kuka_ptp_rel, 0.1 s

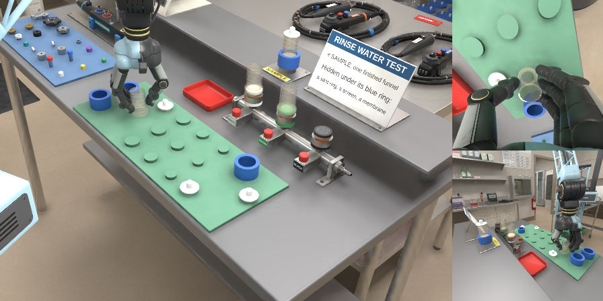R joints 13 52 26 98 -31 38 -98, 743 79 900, -2 3 -100, -60 80 4, 34, tips 0 -28 176, 30 23 178, 0 30 179, -30 23 178. Torso joints 597. Camera -231 -595 1626, 73 32 -60, 42 -91 4

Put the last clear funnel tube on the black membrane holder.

PTP_REL {A1 0.41, A2 -0.76, A3 0.42, A4 0.14, A5 0.34, A6 0.67, A7 -0.34}
GRIP(19.2)
